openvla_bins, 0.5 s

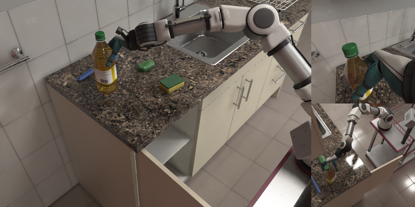R -192 -192 1163, -65 62 44, -13 -67 73, 96, tips 15 -12 123, 21 106 124, 4 106 125, -13 107 122. Camera 1728, 0 -74 -68

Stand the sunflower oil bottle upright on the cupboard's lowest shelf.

112 132 128 128 128 128 255 128 128 128 128 128 128 128 128 128 128 128 128
